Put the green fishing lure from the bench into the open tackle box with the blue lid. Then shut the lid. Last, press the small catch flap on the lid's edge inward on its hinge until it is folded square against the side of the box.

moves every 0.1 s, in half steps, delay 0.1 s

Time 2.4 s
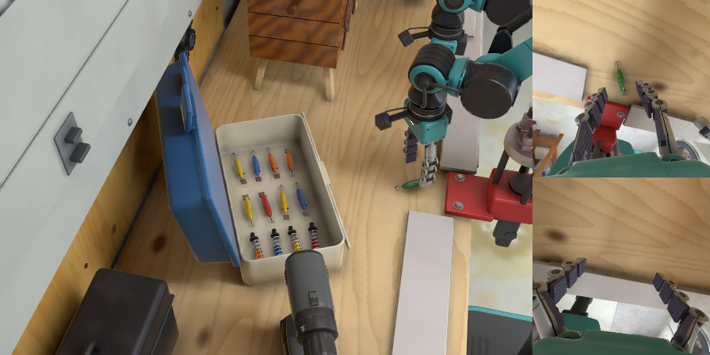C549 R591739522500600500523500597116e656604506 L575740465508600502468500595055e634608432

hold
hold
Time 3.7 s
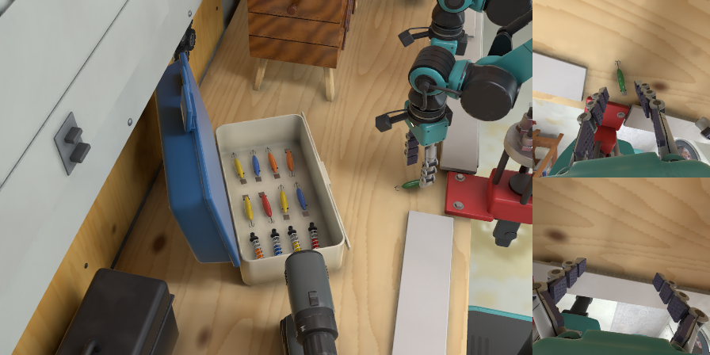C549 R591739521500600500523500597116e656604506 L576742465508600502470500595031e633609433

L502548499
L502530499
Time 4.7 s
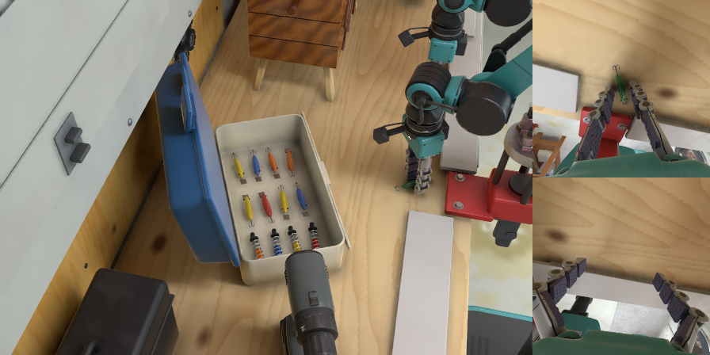C549 R591739522500600500523500597116e656604506 L576749465508600502472500596029e628613435

hold
hold
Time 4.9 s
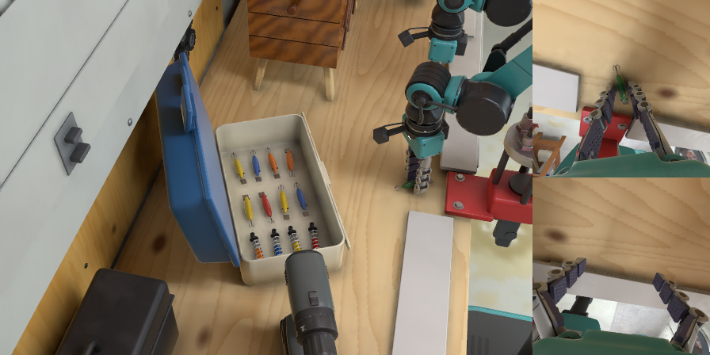C549 R591739522500600500523500597116e656604506 L576749465508600502472500596013e628613435

hold
L500484500
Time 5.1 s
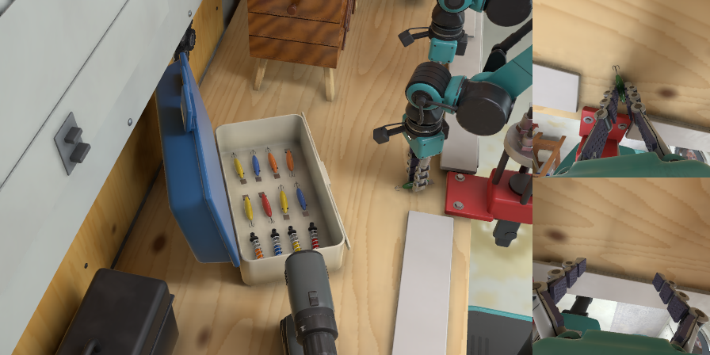C549 R591739522500600500523500597116e656604506 L576749465508600502472500596013e628613435

L498462499
L485438498
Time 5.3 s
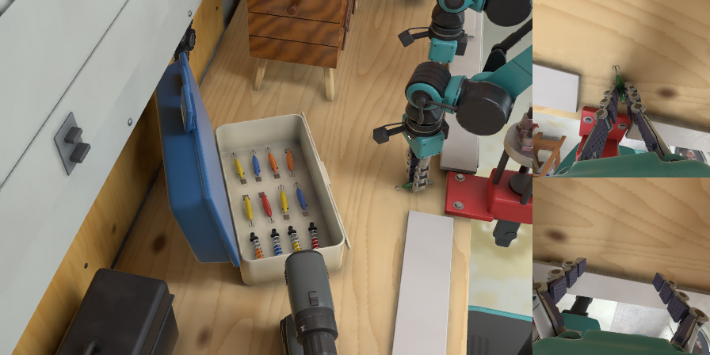C549 R591739522500600500523500597116e656604506 L575748465508600502472500596013e630612434

L465420500501502502500
L444408500501504504500
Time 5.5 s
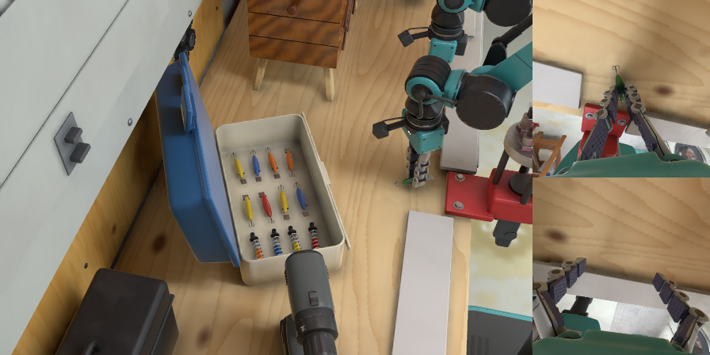C549 R591739522500600500523500597116e656604506 L574743465509600502472500596013e632609432

L427402500499504504500
L413408500499504504500
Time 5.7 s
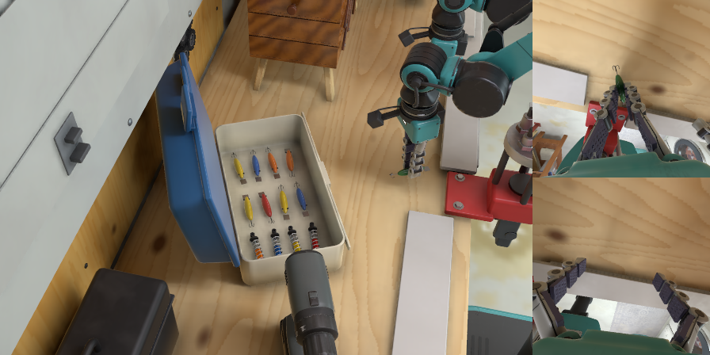C549 R591739521500600500523500597116e656604506 L569735465508600502473500596013e634607430

L398422500499504504500
L385444500500504506500
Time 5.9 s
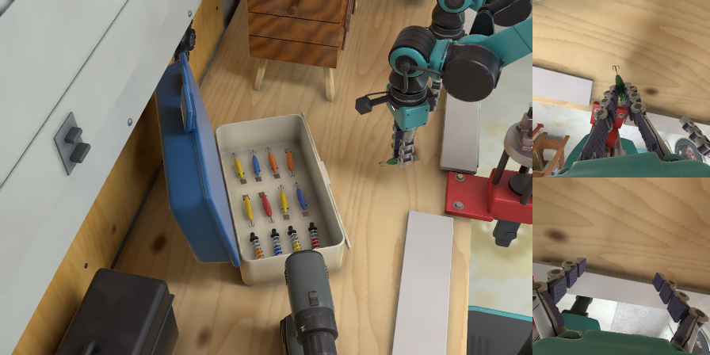C549 R591739521500600500523500597116e656604506 L561727465507600501474500597013e634607429

L377468500500504506500
L371486500500504506500
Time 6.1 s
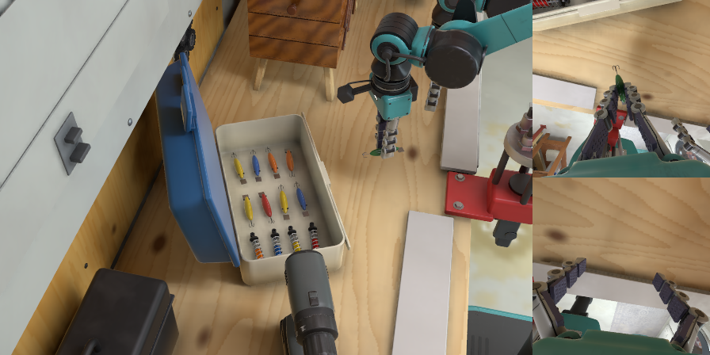C549 R591739522500600500523500597116e656604506 L551723465506600501475500597013e630610430

L369496500500504506500
L367500501500504506500
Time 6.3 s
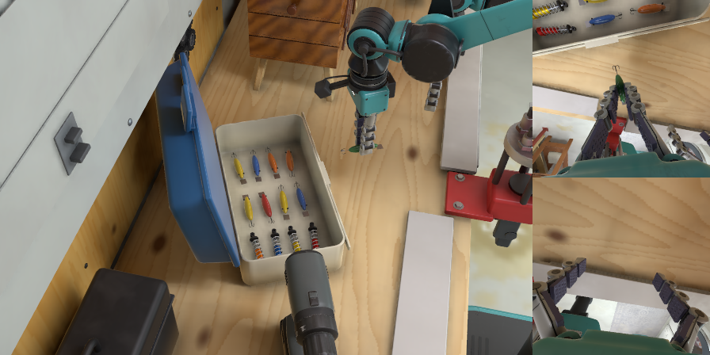C549 R591739522500600500523500597116e656604506 L540722465505600501476500597013e624615430

L369502500500504506500
L369504500500504506500
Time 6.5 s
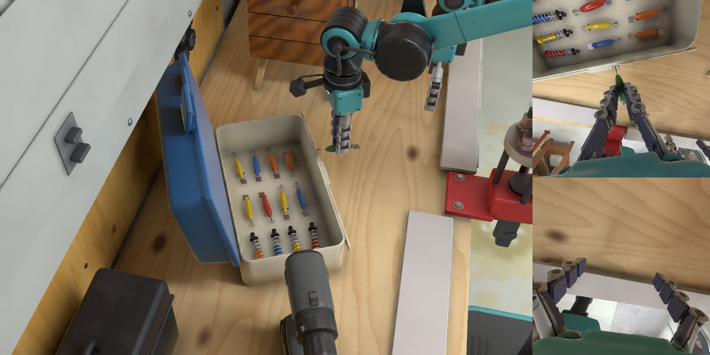C549 R591739522500600500523500597116e656604506 L529722465504600501477500597013e618622431

L369504500500504506500
L379504499500504506500
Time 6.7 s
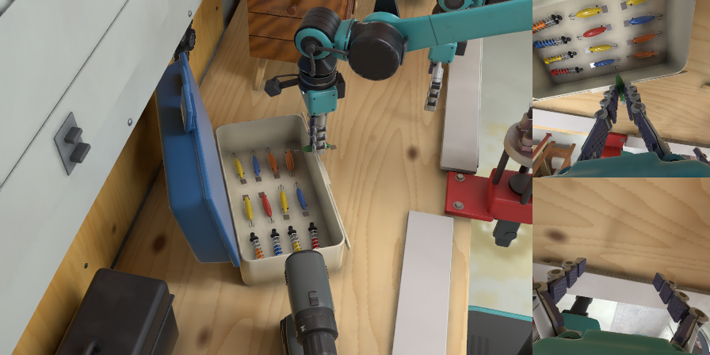C549 R591739521500600500523500597116e656604506 L518722465503600500479500598013e611631432

L399502498500504506500
L431502499
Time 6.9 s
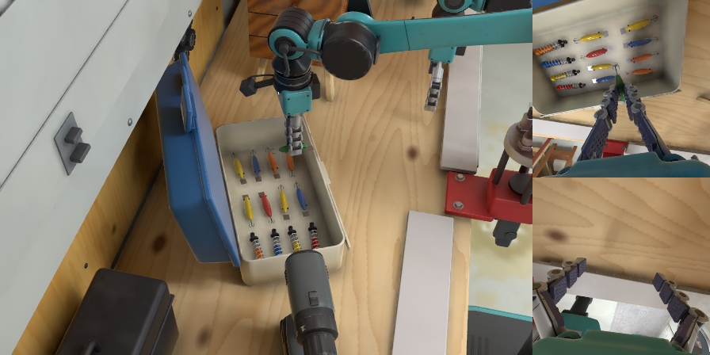C549 R591739522500600500523500597116e656604506 L507723465502600500480500598013e605641433

L465500500
L487498499
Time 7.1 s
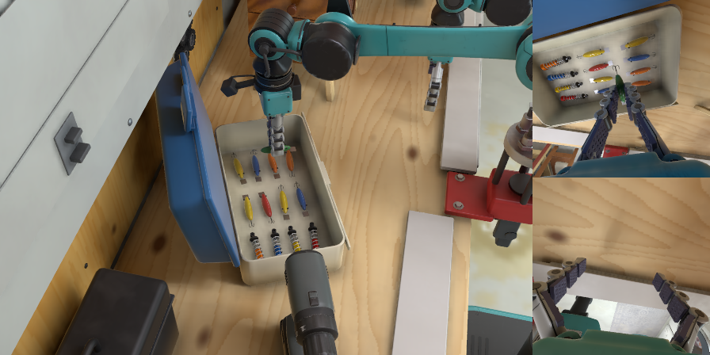C549 R591739521500600500523500597116e656604506 L501723465501600500480500598013e603647433

hold
L502498499501500502500
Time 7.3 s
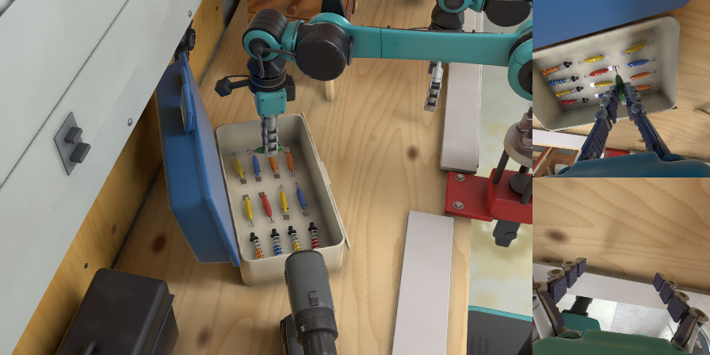C549 R591739521500600500523500597116e656604506 L500723465500600500481500598013e603647433

L502498499
hold
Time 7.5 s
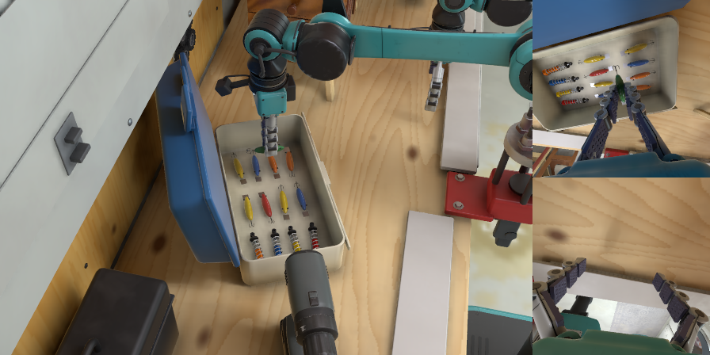C549 R591739521500600500523500597116e656604506 L500723465500600500481500598013e603647433

L502502499
L503524497
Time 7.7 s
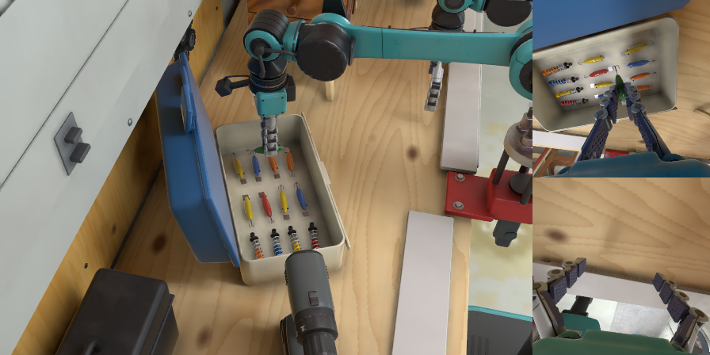C549 R591739521500600500523500597116e656604506 L500723466500600500481500598013e603647433

L503552497
L501578496500498500500
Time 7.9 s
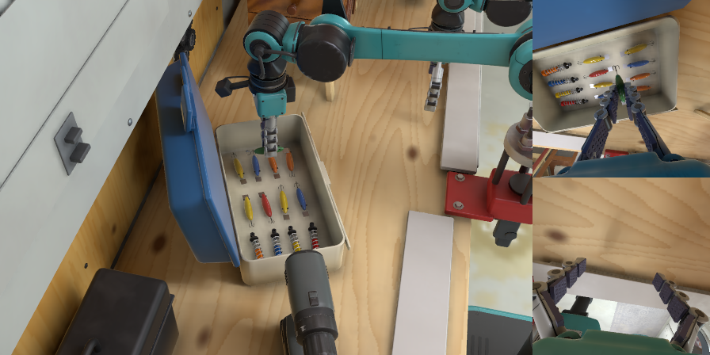C549 R591739521500600500523500597116e656604506 L500726465500600500481500598013e602648433

L501592496
L501586498
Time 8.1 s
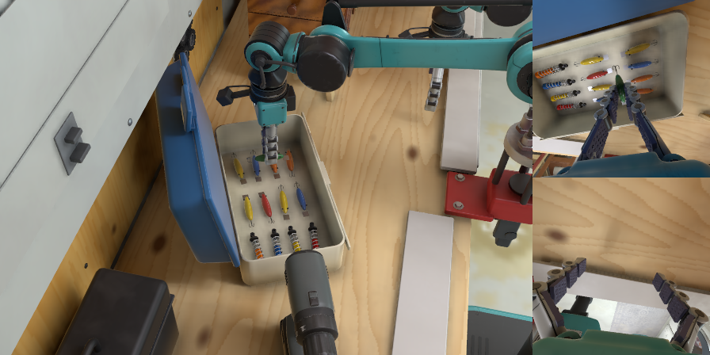C549 R591739521500600500523500597116e656604506 L500733465500600500480500598013e601651434

L503572497
L504552499
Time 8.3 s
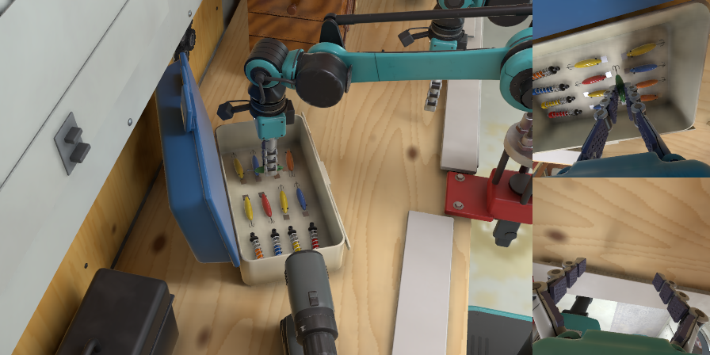C549 R591739521500600500523500597116e656604506 L500741465500600500480500598013e600654434

L504536499
L504520499
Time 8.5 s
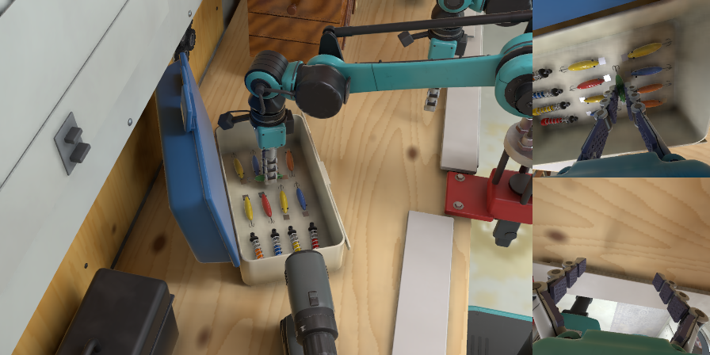C549 R591739521500600500523500597116e656604506 L500745465500600500480500598013e600656434

hold
hold
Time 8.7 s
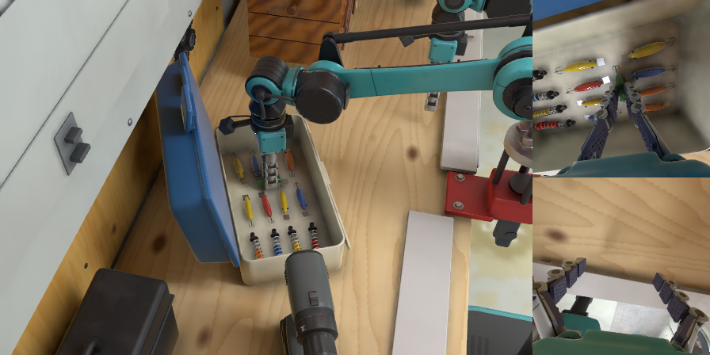C549 R591739521500600500523500597116e656604506 L500747465500600500480500598013e599657434

hold
L502496499
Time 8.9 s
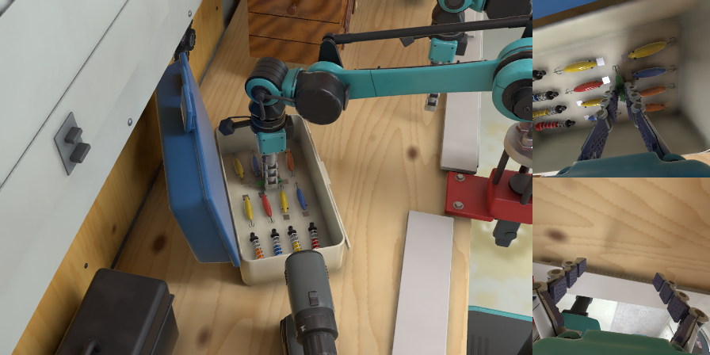C549 R591739521500600500523500597116e656604506 L500747465500600500480500598013e599657434

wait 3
L504496499500500500510
L504496499500500500509
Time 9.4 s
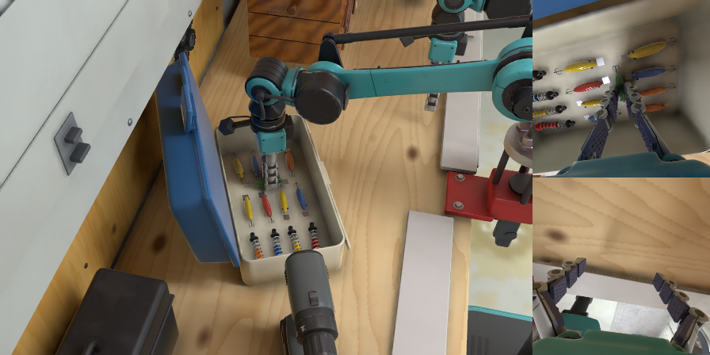C549 R591739521500600500523500597116e656604506 L500747465500600500480500598013e599657434

hold
hold
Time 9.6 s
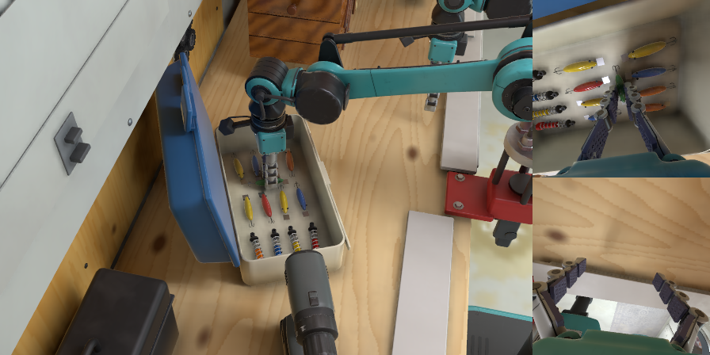C549 R591739521500600500523500597116e656604506 L500747465500600500480500598022e599657434

hold
hold
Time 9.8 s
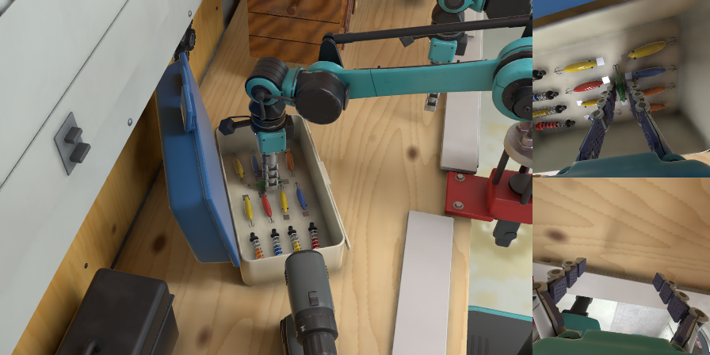C549 R591739521500600500523500597116e656604506 L500747465500600500480500598022e599657434

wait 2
L502470499
L500440500
L498406499
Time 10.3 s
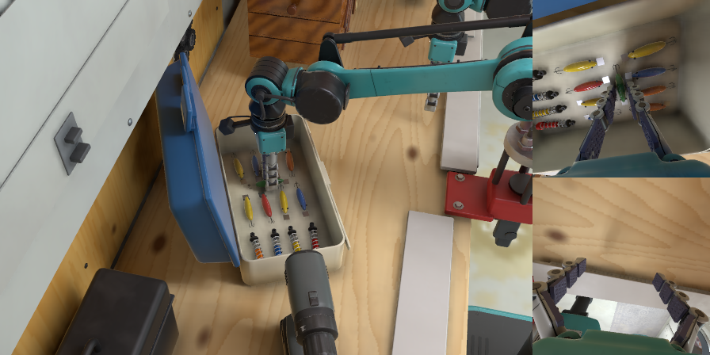C549 R591739521500600500523500597116e656604506 L500745465500600500480500598022e600655434

L494390500501500502500
L487388499498500507500
